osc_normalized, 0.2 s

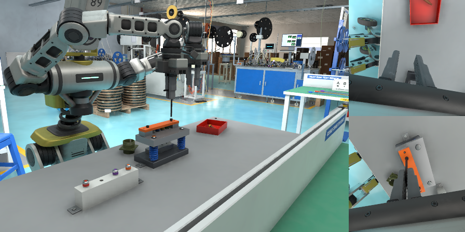R 455 85 1002, 0 0 -100, 99 -15 0, 5. L 375 310 1021, 0 0 -100, 100 -1 0, 30. Base. Camera 1032 -566 1143, -63 74 -24, 75 66 2

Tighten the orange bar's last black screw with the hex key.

[0.009, -0.001, -0.002, 0.002, 0.005, 0.696, 1.00, 0.000, 0.000, 0.000, 0.000, 0.000, 0.000, 0.46, 0.000, 0.000, 0.000]
